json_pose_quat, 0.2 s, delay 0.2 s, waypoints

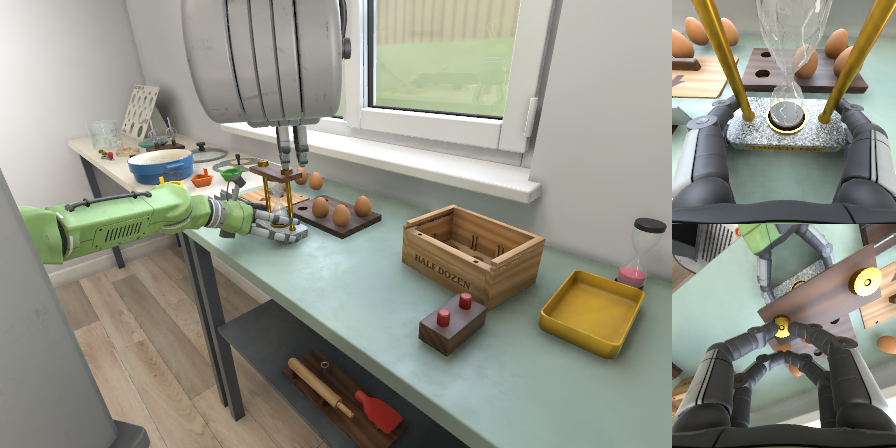R 525 -24 178, 1 1 -100, 87 49 1, 9, tips 19 -13 144, 18 12 145, -18 5 142, -18 -5 142. L 533 39 30, 77 -47 -42, -52 -85 -1, 103, tips 18 64 148, 18 -55 151, -18 -73 146, -18 79 144. Base. Camera -190 -322 390, 87 25 -43, 26 -96 -4
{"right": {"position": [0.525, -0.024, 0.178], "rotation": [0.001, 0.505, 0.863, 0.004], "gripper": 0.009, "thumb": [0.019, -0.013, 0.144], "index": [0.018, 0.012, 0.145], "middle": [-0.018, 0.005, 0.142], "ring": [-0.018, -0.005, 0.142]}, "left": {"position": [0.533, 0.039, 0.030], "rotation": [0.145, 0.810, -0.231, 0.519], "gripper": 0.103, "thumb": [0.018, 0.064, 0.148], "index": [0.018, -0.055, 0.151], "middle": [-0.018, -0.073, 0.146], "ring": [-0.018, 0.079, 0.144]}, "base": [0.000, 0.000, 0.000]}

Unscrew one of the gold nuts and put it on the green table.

{"right": {"position": [0.526, -0.023, 0.173], "rotation": [0.002, 0.439, 0.898, 0.000], "gripper": 0.000, "thumb": [0.019, 0.010, 0.131], "index": [0.018, -0.025, 0.120], "middle": [-0.018, -0.025, 0.122], "ring": [-0.018, 0.025, 0.122]}, "left": {"position": [0.533, 0.040, 0.030], "rotation": [0.144, 0.811, -0.231, 0.517], "gripper": 0.087, "thumb": [0.018, 0.064, 0.149], "index": [0.018, -0.043, 0.152], "middle": [-0.018, -0.052, 0.151], "ring": [-0.018, 0.052, 0.152]}}
